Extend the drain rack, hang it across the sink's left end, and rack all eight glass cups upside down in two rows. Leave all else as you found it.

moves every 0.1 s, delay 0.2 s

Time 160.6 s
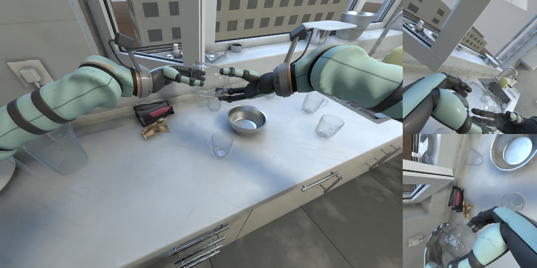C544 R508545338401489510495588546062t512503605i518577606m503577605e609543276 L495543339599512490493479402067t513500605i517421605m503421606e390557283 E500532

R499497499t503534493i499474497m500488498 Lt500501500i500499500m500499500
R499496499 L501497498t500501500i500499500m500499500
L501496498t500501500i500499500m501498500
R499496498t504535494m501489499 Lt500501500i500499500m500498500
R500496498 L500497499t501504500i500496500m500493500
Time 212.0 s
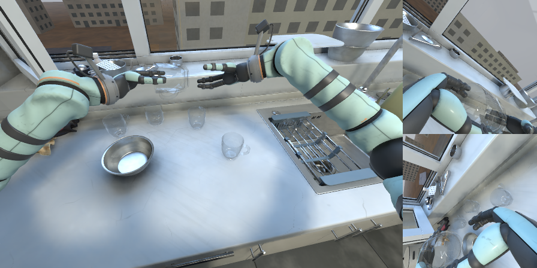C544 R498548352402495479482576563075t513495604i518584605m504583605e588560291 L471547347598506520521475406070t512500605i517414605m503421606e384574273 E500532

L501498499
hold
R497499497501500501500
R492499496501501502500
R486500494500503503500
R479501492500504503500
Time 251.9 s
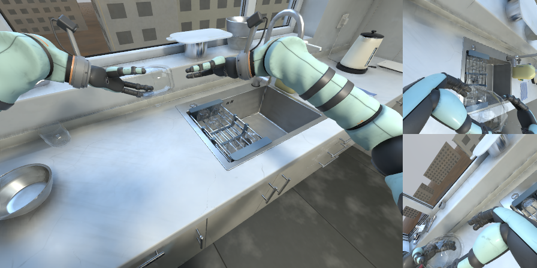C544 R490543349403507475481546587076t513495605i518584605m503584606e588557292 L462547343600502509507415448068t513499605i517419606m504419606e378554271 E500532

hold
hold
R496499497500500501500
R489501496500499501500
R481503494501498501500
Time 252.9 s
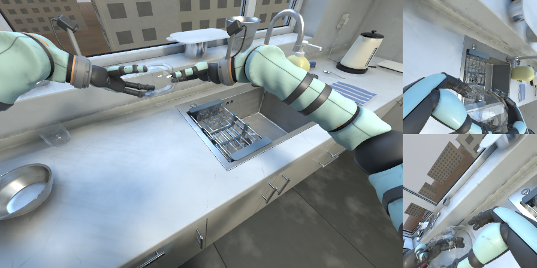C544 R479546346404506473479545587076t513495605i518583605m503584606e582559294 L463546343599501511506414450068t513499605i517419606m504419606e379554271 E500532

R497498497t500508500i500493500m500493500 L501497499
R500497498t500505501i500498501m500501500 L501497499
R500497498t501519500i499489501m501497499 L501497499
R500497498t502532497i499479500m501492499 L501497499t501476500i500517501m500510500
R500497498t502533496i499477499m500490499 Lt500492501i500506501m500504500
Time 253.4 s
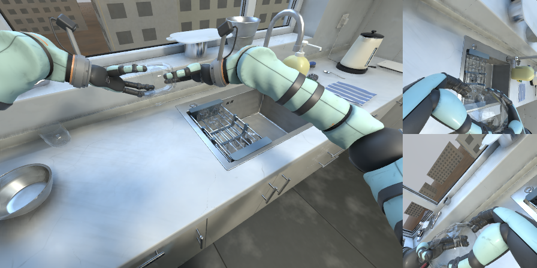C544 R476546346404506473479545587062t513503605i518578606m503578606e579558295 L462546343599501511506414450068t513499605i517419606m504419606e378554271 E500532

R500497498t502534494i500475498m500488499 L502496498t500501500i500499500m500499500
R500497498t502533494 Lt500501500i499499500
R500497498 L502496499t500501500i499499500m501498500
R501497498 Lt500501500i499500500m501498500
R501497498 L501497499t501505499i500498500m500494500
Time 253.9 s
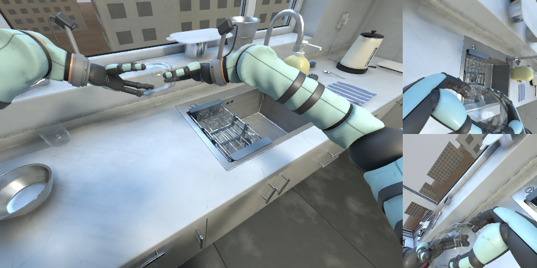C544 R475545346404506473479545587058t512505605i518576606m503576605e579558295 L462545343599501511506414450074t512503605i517416605m503417606e378553271 E500532

R505497500 L497497498t501507499i501497500
R511497502 L490498497t500506499i501497499
R519499505501500497500 L480499497501500502500i501498499
R524503508502500493500 L472500498502501504500
R527507512502501488500t504533494 L466504500502504508500i500497499
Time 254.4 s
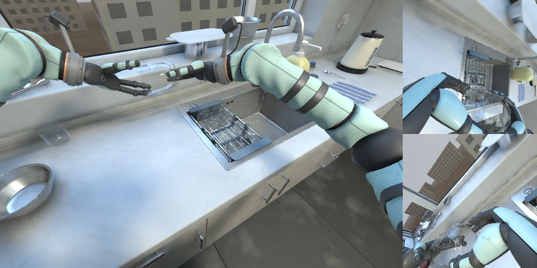C544 R478545347404507473479545587058t512505605i519576606m503577605e580558295 L459545342599501511506414450081t513510603i517413605m503411606e378553269 E500532

R527510514503502484500 L463507503504505512500m500499499
R527512515504502483500 L463509505505506515500
R526513514504501482500 L462509505505506516500
R526514514504501481500 L463510505505507516500
R526514514504502481500 L463510505506507516500
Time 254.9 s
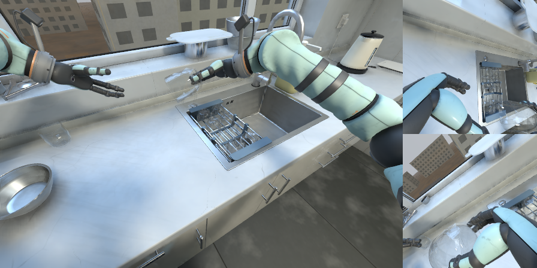C544 R493552355409533476493544590058t512505605i519576606m503577605e585553293 L439549344598520504519420443081t513510603i518411604m503410605e374551264 E500532

R526513515504502482500 L463509506506506516500
R526514515503502482500 L463509506505506517500
R526514514503502482500 L464510505505506517500
R526514514504502481500 L464510505506507516500
R525514514504502481500t505533494i498476498 L463510505506507516500
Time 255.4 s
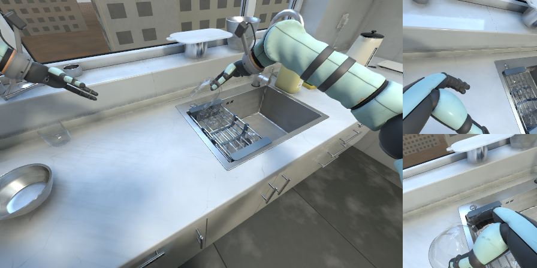C544 R507562364425564482510538592058t512505605i519576606m503576605e584546294 L418557347587548495533434432081t513510603i518411604m503410605e374548264 E500532

R524515514504501482500 L463510505506506517500
R525514515504501482500 L464511505505506517500
R525515515504502481500 L464510505505506516500
R525515514504502481500 L465510505506506516500
R525515514504502481500t501533494 L465511505506507517500
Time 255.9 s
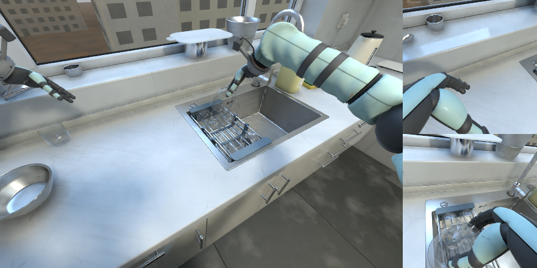C544 R522571373451587489523525594058t515505605i518576606m503576605e581543295 L396564351568573491540453422081t513510603i518411604m503410605e375548265 E500532

R523517513504502482500 L464511505506507517500
R520520512504502482500 L464511505506506516500
R515525508504501483500 L465511505506506516500
R509529504504501484500t500533494 L466511504506506517500
R504525501503501488500 L470515504506506517500
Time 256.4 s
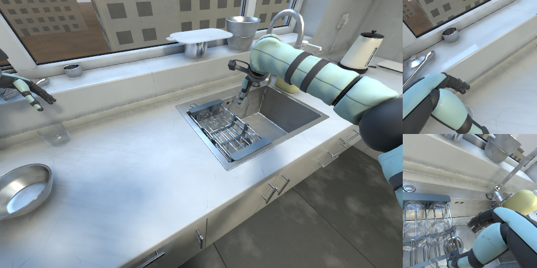C544 R535583381484599496532509594058t515505605i518576606m503576605e576544296 L375572354542590493541474412081t513510603i518411604m503410605e375550266 E500532

R500517499501501493500 L475520503506506516500
R500507498501500497500 L485526501506506515500
R500501497t500533494m501489499 L493529499505506514500
R501498497500500500500 L499524498503504510500
R501498498 L501516499502502506500
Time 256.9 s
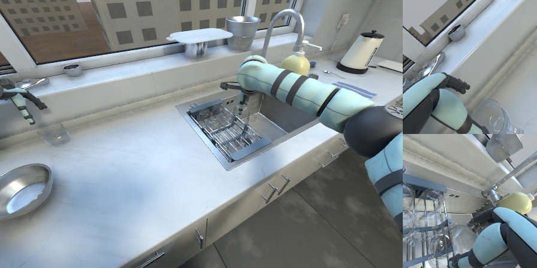C544 R537593382500600500534500594058t514505605i518576606m503576605e572548297 L360584356514599499534495406081t513510603i518411604m503410605e374555264 E500532

L502507499
hold
L501498498501500500500
hold
hold
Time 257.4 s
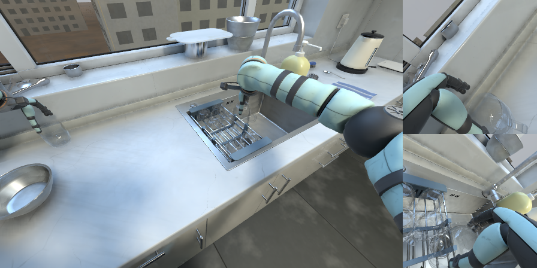C544 R537593382500600500534500594058t513505605i518576606m503576606e572548297 L360591357506600502532500405081t513510603i518411604m503410605e372558261 E500532

hold
Rt500533494
R501501499e496499500 L501500499
R501505499501499500500 L501504499500501500500
R501513499 L502510500500502500500
R501522499501499500500 L502516500500503500500
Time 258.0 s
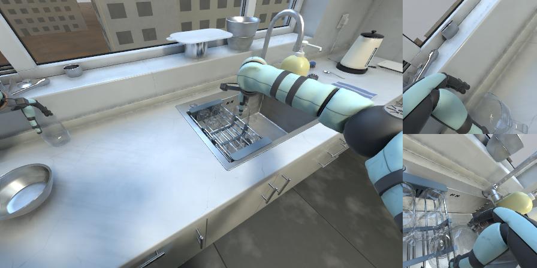C544 R537594382500600500534500594058t512505605i518576606m503576606e572548298 L360592357506600502531500405081t513510603i518411604m503410605e372559260 E500532

R501528499 L501518500
R502530498 L501516499500501501500
R501528498 L501513499t500491501i500506501m500506500
R501523498 L502509498t500485501i500511501m500512500
R501518498 L501504498t500496501i500510501m500513500
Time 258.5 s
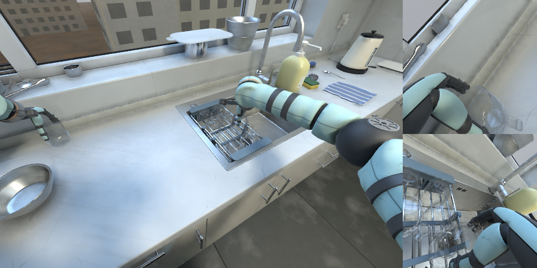C544 R537609382500600501533499595058t512505605i518576606m503576606e572555297 L360601357505600502528500404081t513510603i518411604m503410605e373563261 E500532

R501514498 Lt500494501i500502500m500501500
R500510499 Lt501480502i500507502m500502501
R500506499 Lt502464499i500515503m500506501
R501502499 Lt502462497i499522502m500510500
L501501499t502465497i499525502
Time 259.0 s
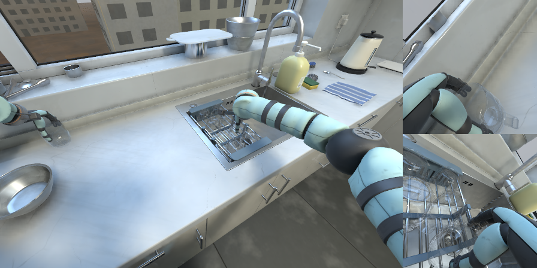C544 R536618383500600501532499595058t512505605i518576606m503576606e570561298 L360603358505600502528500404071t513501605i518417606m503419605e373564261 E500532

hold
Rt503533494 Li499523502m500510500
Li499522502
hold
hold
Rt501517499i499488500m500494500 L501496499
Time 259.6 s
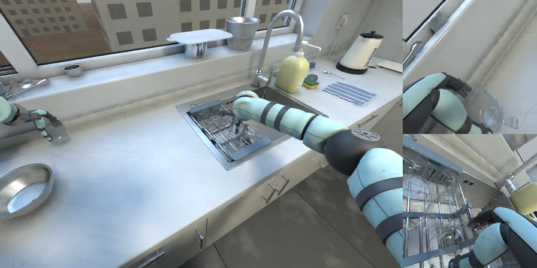C544 R537619383500600501533499595058t512505605i518576606m503576606e570561298 L360603358505600502528500404068t512500605i518418606m503420606e373564261 E500532

Rt499500500i500499500m500500501 L500490499499500499500
Rt500499500i500501500m500501500 L500476499498499497500
R502497498t500499500i500502500m500502500 L502463499498498495500
R502495497 L505456498497497491500
R501493497 L509456496495495487500
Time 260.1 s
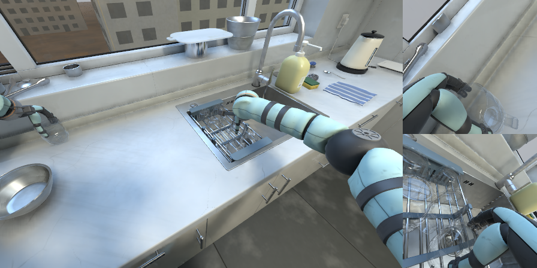C544 R537619382500600501533499595063t512502605i518578606m503577606e571561297 L360597357509600500529497404068t512499605i518417606m503420606e373562261 E500532

R501486498i500499500 L518465494493495485500
R501478498500499502500t500499500i500499500m500501500 L526475492493495484500
R500468497501498505500t500498500i500500499e509484499 L532481490493494484500
R499460494502498508500m500501499 L536485488493494484500
R494458488502497513500t500498499i500502499 L538486487493494483500
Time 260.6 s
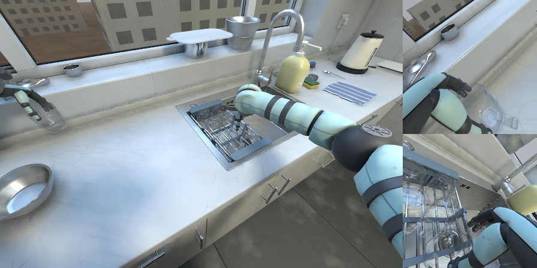C544 R537611382498600501532500595064t512502605i518578606m503579606e572558297 L369579355534593491534479409068t512499605i518417606m503420606e376554267 E500532

R489461482502496516500t500496499i500504500m500504499 L538487487493494483500
R485465477503496517500t500495500i500505501m500505500 L537487488493494483500
R481469473503496518500 L537488488493494483500
R479471471502495518500i500501500 L537488488493494483500
R479471471502495519500 L537488488493494482500
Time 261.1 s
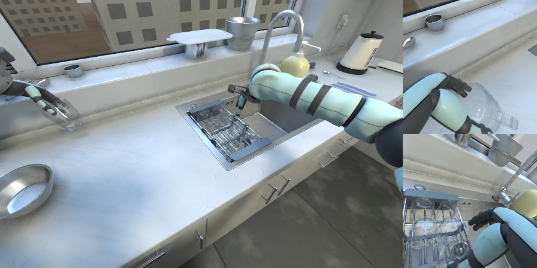C544 R530591374472596506526502597074t512496605i518583606m503583605e585550293 L390572349562577486534456417068t512499605i518417606m503420606e374552265 E500532

R479470471503495519500 L538488488493494482500
R479471471503495518500 L538488487493494483500
R478471471502495518500 L538488487493494483500t504466497i499523502m501510499
R478471471502495519500e512500492 L538488488493494483500
R479472471503495519500 L538489488493494483500
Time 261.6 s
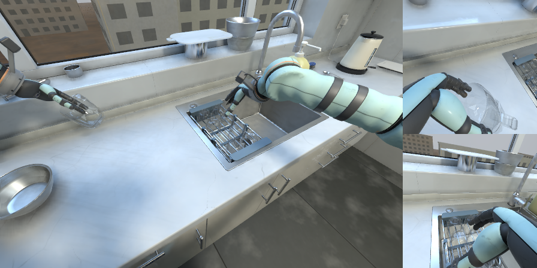C544 R517575359442581507516503599076t512495605i518583605m503584605e597549287 L410566343584552485526437427068t512499605i518417606m503420606e372552261 E500532

R478472472503495519500 L538488487493494482500
R478471472503495519500 L538488487493494482500
R478472471503495518500 L538489487493494483500
R478471471503495518500 L539489487493494483500
R478472472503495518500 L539489487493494482500e501512501
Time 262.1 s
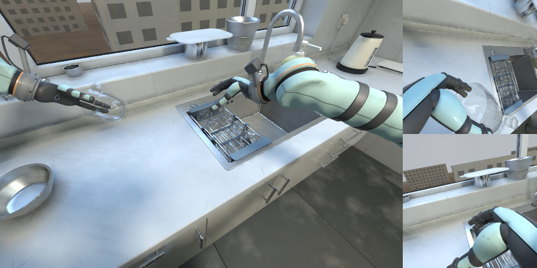C544 R504559344417556504506501600076t512495605i518583605m503584605e602550283 L431559337597521491511422439068t512499605i518417606m503420606e370554258 E500532

R479474474502495517500 L539489487493495482500e502515502
R481476476502496516500 L539489487493494483500
R486481481502497512500 L537489487493494483500
R491487487502498508500 L534490488494495485500
R495493493501499504500 L526492491496496489500
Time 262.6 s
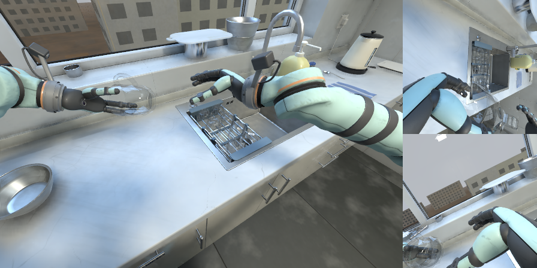C544 R492545330404528499498498600076t512495605i518583605m503584605e601557284 L452553331599489501491414450068t512499605i518417606m503420606e370558257 E500532

L518494494497497492500
L509496496
L503498497
hold
hold
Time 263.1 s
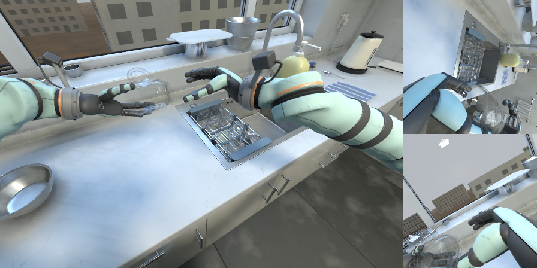C544 R490543328403524498497496600076t512495605i518583605m503584605e599560285 L462550328596475507481413455068t512499605i518417606m503420606e370561258 E500532

R496500499500500501500
R490503499
R482506498500501502500
R476507498500501502500
R476505498 L500498499500500499500t505466497i498524502
R480504498500500501500t500501500i500497500m500497500
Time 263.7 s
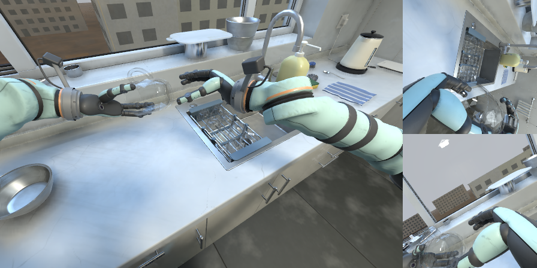C544 R485545328402522499498496600076t512495605i518583605m503584605e595563287 L462550328597475507481413455068t512499605i518417606m503420606e370561258 E500532

R486502498t500507500i500492500m500492500
R492500499t500510500i500488500m500488500
Rt500509499i500495500m500490500 Lt502466497
R500498498t500504500i500503500m500495500 L502497499
R501497498t501510501i499492501 L502496499
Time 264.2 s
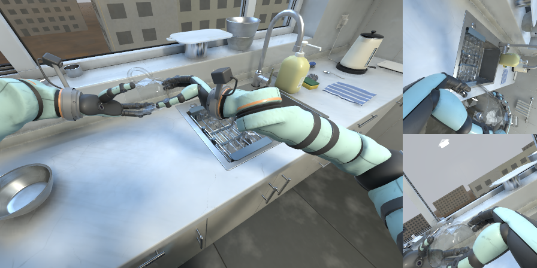C544 R475547328402521499498497600063t513501605i518577605m503577605e585568291 L462550328596474507480413455068t514499605i516417606m503420605e371561258 E500532

R501497498t501524499i499481499m501493499 Lt501474499i500519502m501507500
R500497498t502535495i499473497m501488498 Lt500491500i500506501m500502500
R500497499 L501497499t500501500i500499500m500499500
R501497499t504535494m500487498 L501496499t501501500i500498500
R501497498 Lt501501501i500498500m500498500
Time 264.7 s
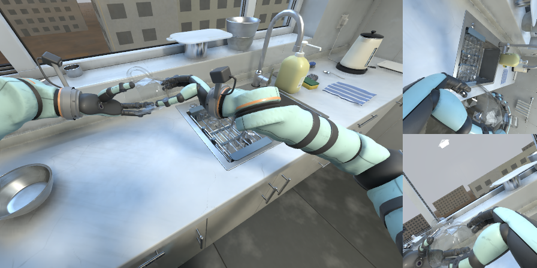C544 R475547328402521499498497600058t512504605i518575606m503574605e585568292 L462549328596474507480413455069t513500605i516417606m503420605e371561258 E500532

R501497498 L502497498t500501501m500497500
R501497499 L501497498t500505500i500501500m500493500
R505496499 L497498498t499506498i501500500m500493500
R510496499500501499500 L492500497t499505498
R517498503500501497500 L484502493i502498500m501498500
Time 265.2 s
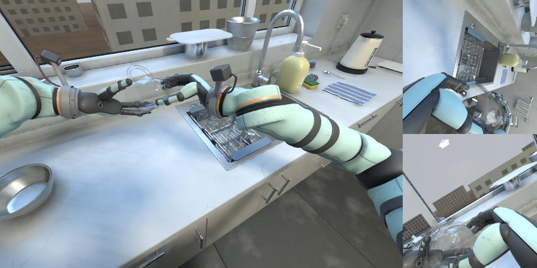C544 R475546328402521499498497600058t512504605i518575606m503574605e585568292 L462548328596474507480413455081t514507604i516411604m503416606e370560258 E500532

R522501508499501493500e521480493 L479504486t499501500
R523507513499501488500e519472494 L479505475
R522511518499502484500 L481505464i500499500e488503464
R522514521498503482500 L483506457e489511458
R521515522498503482500 L485505453e492511456
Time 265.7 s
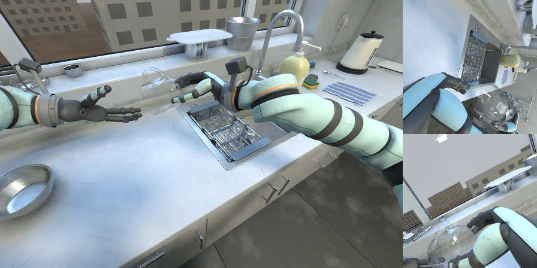C544 R484548332405531500499498600057t513504605i518575606m502574605e593560289 L453551322596474508480413455081t512512603i518411604m504411606e366560248 E500532

R521516522498502482500 L486505454e494514455
R520516522498502481500 L488505458
R520516523499503481500 L491503469
R520516523499503481500 L494501480
R520517523498503481500 L498500489
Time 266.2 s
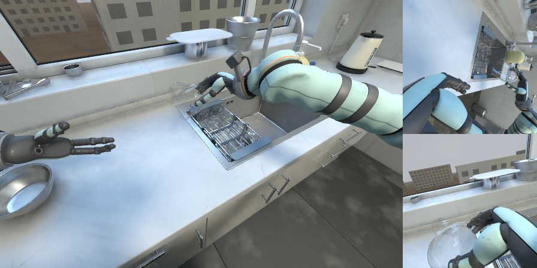C544 R496558345421561502503501600057t513504605i518575606m502574605e595547288 L444554299596474508481413455081t512511603i518411604m504411606e362565223 E500532

R520516522498503481500
R519516522499503481500 L501498499
R519516522499503481500
R519517522499502482500t501535494
R519517522499502482500
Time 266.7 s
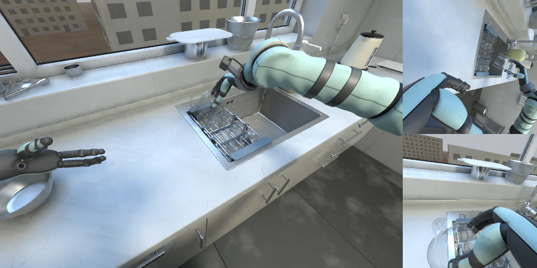C544 R507569358448585503509502600057t513504605i518575606m502573605e589543291 L442555294596474507480413455081t512511603i518411604m504411606e362569217 E500532

R518518521499503481500
R516521519499503481500
R511526514499503483500
R506529508499502485500
R503525503500502488500
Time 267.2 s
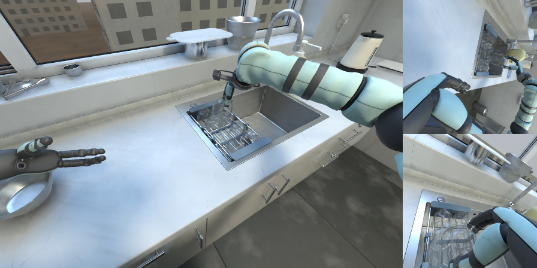C544 R518581370481598501514501599057t512504605i518575606m502574605e579542296 L443555294596474507480413455081t512511603i518411604m504411606e362569217 E500532

R501517500500501492500
R500507499
hold
R500498498
hold
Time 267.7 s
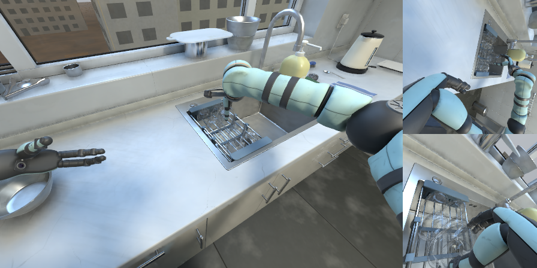C544 R520593373500600500517500599057t512504605i518575606m502574605e572546298 L443555294596474507480413455081t512511603i518411604m504411606e362569217 E500532

R501499499
R501503499501500501500
R502509498501500502500
R503518498
R502525499500500502500
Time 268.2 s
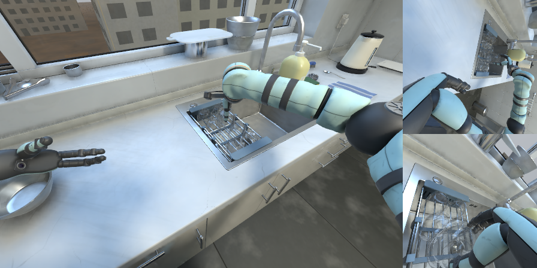C544 R520594373499600501517500599057t512504605i518575606m503574605e572546298 L443555294596474507480413455081t512511603i518411604m504411606e362569217 E500532

R501529499e498515500
R501530498e497515500
R502527498e496515500
R501522499
R501517498
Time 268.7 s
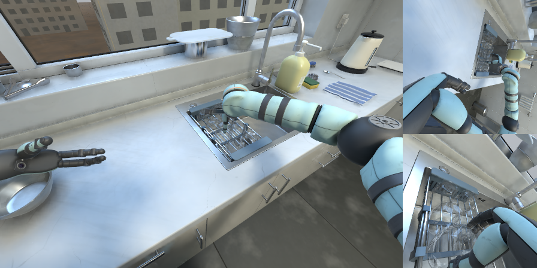C544 R520610373497600501517500599057t512504605i518575606m503574605e572554298 L443555294596474507480413455081t512511603i518411604m504411606e362569217 E500532

R501512498
R501507499
R501502499
R501499499
hold
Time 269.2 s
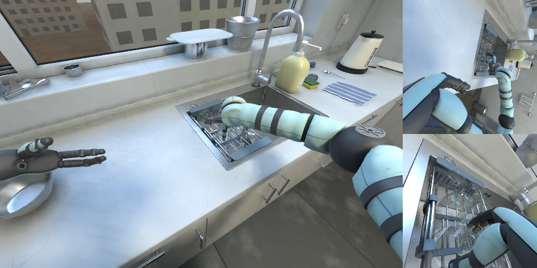C544 R520618373497600501517500599057t512504605i518575606m503574605e571559298 L443555294596474507480413455081t512511603i518411604m504411606e362569217 E500532

hold
R501499499t501518499i500487499m501494499
Rt500499500i500499500m500499500
R500498498i500501500m500501500
Rt500499500i500502500m500502500
Ri500502500m500502500
R501498499
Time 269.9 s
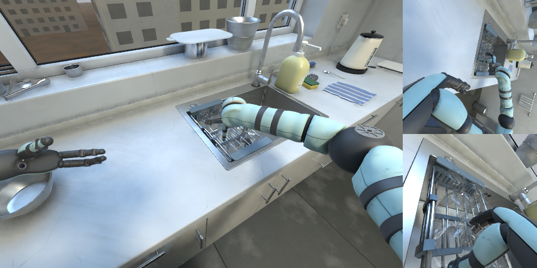C544 R520619373497600501517500599061t512501605i518576605m503574605e571559298 L443555294596474507480413455081t512511603i518411604m504411606e362569218 E500532

hold
hold
R501497499
R501496499
R501491498t500499500i500501500m500501500
R501483498m500503500
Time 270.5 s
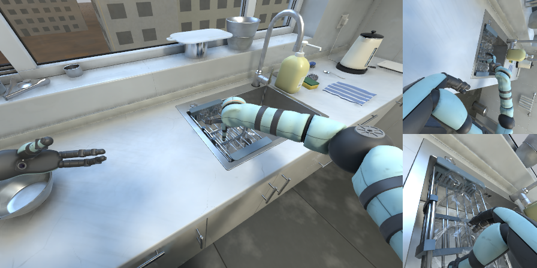C544 R520618373497600501517500599063t512501605i518578605m502576605e571559298 L443555294596474507480413455081t512511603i518411604m504411606e362569218 E500532

R501473498t501499500i500501500m501503500
R502463497t501499500
R504456494500500499500i500501500
R508453488e511473497
R511453482500501499500t500495500i500505500m500504500e516471494
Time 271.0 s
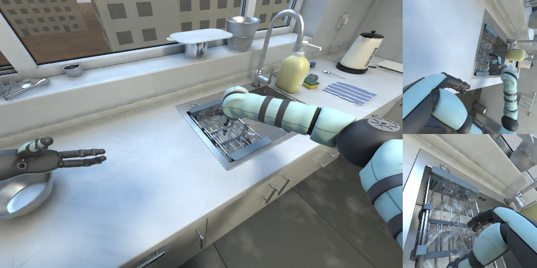C544 R521607373497600501516500599066t512500605i518579605m503579605e573554298 L443555294596474507480413455081t512511603i518411604m504411606e362569218 E500532

R514454478i500504500e519473492
R515456477499500499500
R515458477499500498500
R512465481m500501500
R509475486
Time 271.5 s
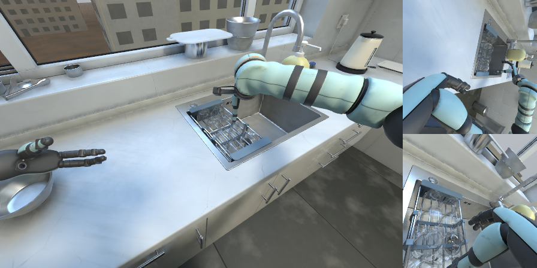C544 R526583364498600501517499599076t512495605i518583605m503583605e583539294 L443555294596474507480413455081t512511603i518411604m504411606e362569218 E500532

R506486491
R503494496
hold
hold
hold
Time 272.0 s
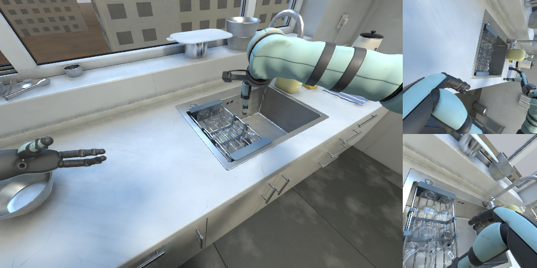C544 R530572358500600501517499598076t512495605i518583605m503584605e588532290 L442555295596474507480413455081t512511603i518411604m504411606e362569218 E500532

hold
hold
hold
hold
hold
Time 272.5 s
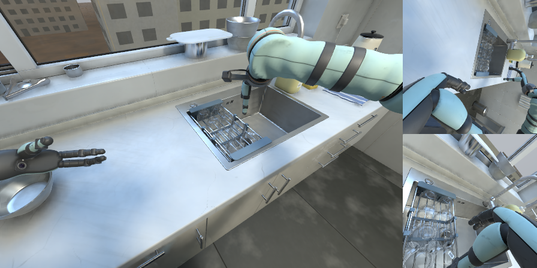C544 R530572358500600501517499598076t512495605i518583605m503584605e588532290 L442555294596474507480413455081t512511603i518412604m504411606e362569218 E500532

hold
hold
hold
hold
hold
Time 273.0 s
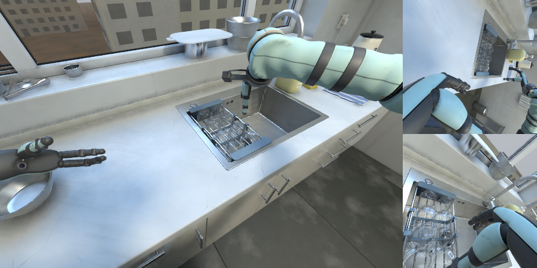C544 R530572358500600501517499598076t512495605i518583605m503584605e588532290 L442555294596474507480413455081t512511603i518412604m504411606e362569218 E500532

done
